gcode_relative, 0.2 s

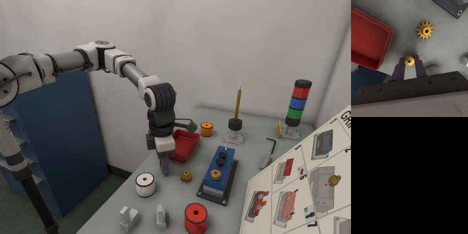R 627 -10 25, 0 0 -100, 9 -100 0, 24. Base. Camera 594 -459 409, 14 89 -44, 99 -17 -2

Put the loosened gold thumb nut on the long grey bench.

G91 G1 X0.4 Y0.0 Z-5.4 A0.0 B0.0 C0.0 S0.0
